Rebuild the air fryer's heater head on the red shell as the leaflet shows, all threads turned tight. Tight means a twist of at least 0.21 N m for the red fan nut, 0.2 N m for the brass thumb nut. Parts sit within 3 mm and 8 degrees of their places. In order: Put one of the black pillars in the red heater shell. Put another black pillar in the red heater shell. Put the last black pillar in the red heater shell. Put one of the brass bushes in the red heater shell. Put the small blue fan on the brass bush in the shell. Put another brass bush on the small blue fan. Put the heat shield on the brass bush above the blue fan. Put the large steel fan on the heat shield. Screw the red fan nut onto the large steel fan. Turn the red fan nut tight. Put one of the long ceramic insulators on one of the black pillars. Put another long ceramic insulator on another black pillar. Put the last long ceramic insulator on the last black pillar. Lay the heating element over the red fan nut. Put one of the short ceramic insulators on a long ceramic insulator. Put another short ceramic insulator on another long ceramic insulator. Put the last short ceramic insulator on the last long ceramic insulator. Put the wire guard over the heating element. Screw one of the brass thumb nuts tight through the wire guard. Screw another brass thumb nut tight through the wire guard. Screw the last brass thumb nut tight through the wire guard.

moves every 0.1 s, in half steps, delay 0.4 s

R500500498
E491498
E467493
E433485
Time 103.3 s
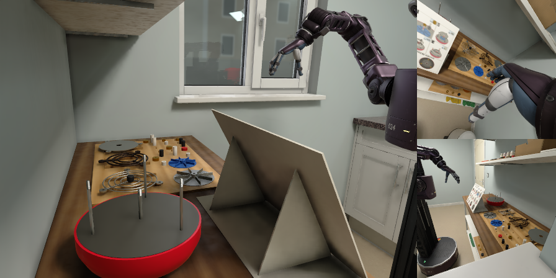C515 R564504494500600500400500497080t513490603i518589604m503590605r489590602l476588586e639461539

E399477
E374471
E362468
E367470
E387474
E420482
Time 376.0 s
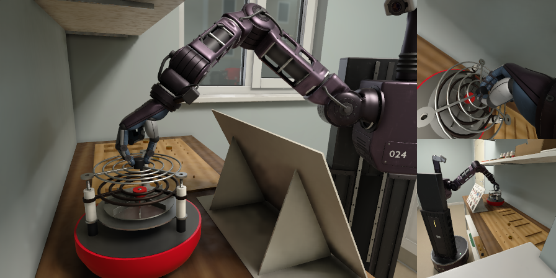C515 R465546375499600499403498475014t514525604i521552605m506552605r492536546l482535542e524477434

R503500499
hold
R504498499
R506498502
Rt501520493i497488495m499491496
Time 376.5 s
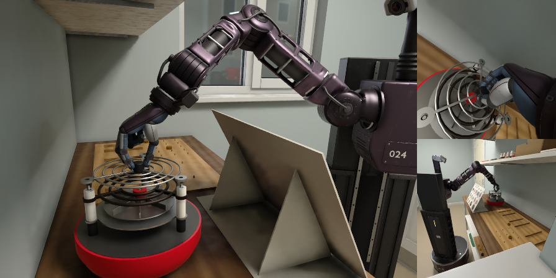C515 R465547375499600498403498475014t514525604i521552605m506552604r492536546l482535542e523477434

R501500503
R500500500
R501500498
R503502499
R503506499
hold
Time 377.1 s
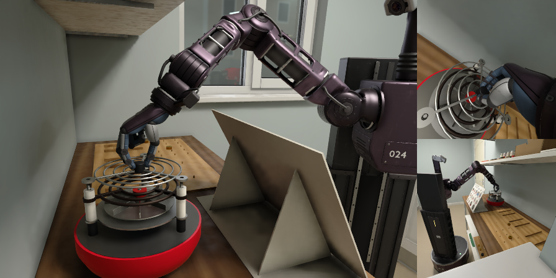C515 R465548375499600498403498475014t513525604i520552605m505552605r492536546l482535542e523477434

hold
hold
R504502499
R504508499e499500491
R503512499
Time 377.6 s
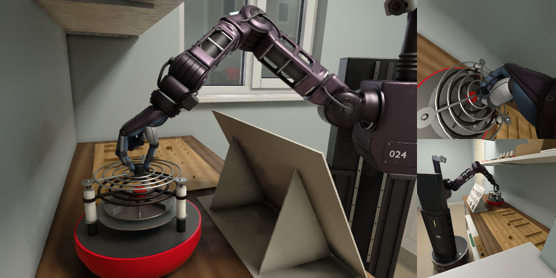C515 R465549375499600498403498475014t513525604i520552605m505552604r492536546l482535542e523477434

R502510501
R502508501
R502506501
hold
hold
Rt501515495i499491497m500493497
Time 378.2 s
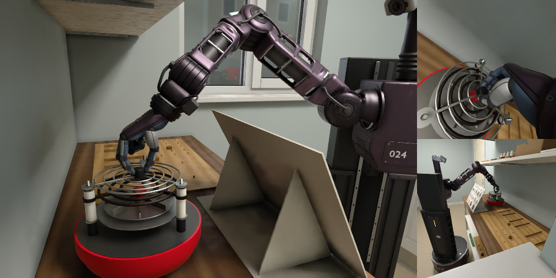C515 R465551375499600498403498475014t513525604i520552605m505552604r492536546l482535542e523478432

Rt500505499i500497499m500498499
R503498499t500499500i500501500m500501500
R503494499t500497500i499503500m500503500
R503484499t500495500i499505500m500505500
R503472505500502500500t500483500i500517500m500518500r500500501l501498502
R497460527500508500500r500498505l500499504
R492458554500514500500t500489500r500499504l500499503
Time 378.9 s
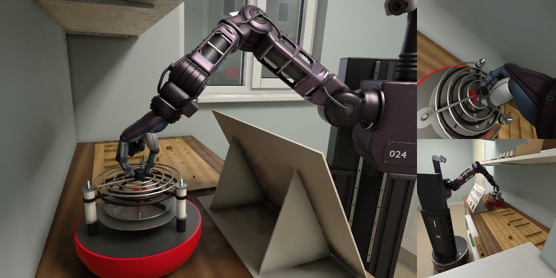C515 R465551375499600498403498475018t513523604i520554605m505554605r492536546l482535542e523478432

R484470583500518500500t500497500r500499506l500500505
R482490604500520500500
R480508616500518500500r500500504l501500503e520494553
R482518616500518500500r500500502
R484522615502516501500
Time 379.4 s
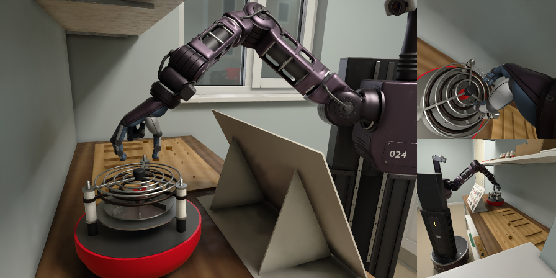C515 R463544384499600498402498483051t513507605i520570605m505571605r492534551l482533547e526475439

R485528613502516501500
R485530613500516500500
R485532613500518500500
R486532611500518500500
R487534612502518501500
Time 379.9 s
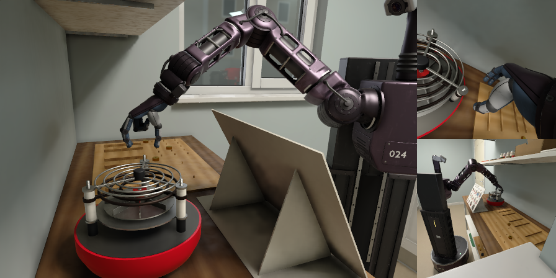C515 R459548412498600498400498497051t513508605i520571605m505572605r492534555l482533550e531474452

R487534612500520500500
R487534612500520500500
R488534610500520500500e497526527
R488534610502520501500e495528526
R488532610502522501500
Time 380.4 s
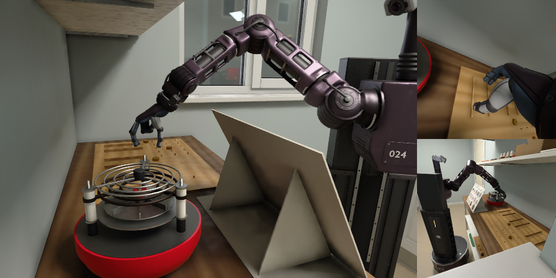C515 R455556440498600497401499512051t513508605i520571605m505572605r492534555l482533550e533479462

R488532610500524500500
R488532610499524502500
R486530611499524502500
R486528611500524500500
R484528611500526500500
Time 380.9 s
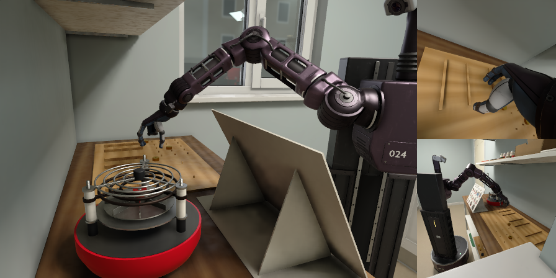C515 R452565468498600497405499530051t513508605i520571605m505572605r492534555l482533550e533486470

R484530611500528500500
R483530606500530500500
R487530582500528500500
R492524556502522501500
R495514526502514501500
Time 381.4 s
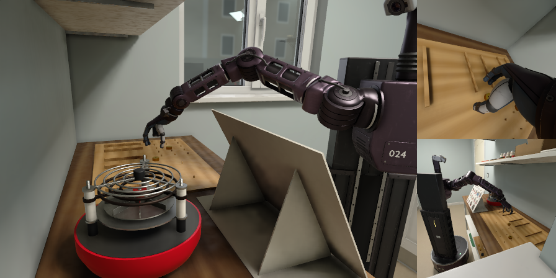C515 R447574498497600496414500551051t513508605i520571605m505572605r492534555l482533550e531502479

R500502506
hold
hold
hold
hold
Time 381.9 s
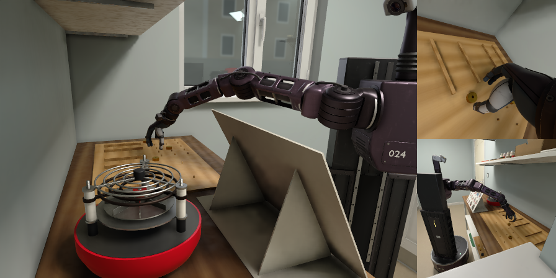C515 R445578509497600496422500562051t513508605i520571605m505572605r492534555l482533550e528513479

R502498494
hold
hold
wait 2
Re494498492
Re490492486
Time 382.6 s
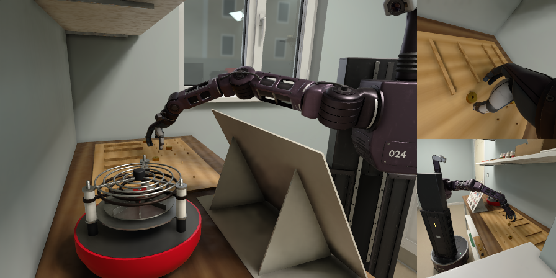C515 R445578509497600496422500562051t513508605i520571605m505572605r492534555l482533550e528513479

hold
hold
hold
R503516497t500505500i500495500m500495500
R504534495
R504546493i500495500
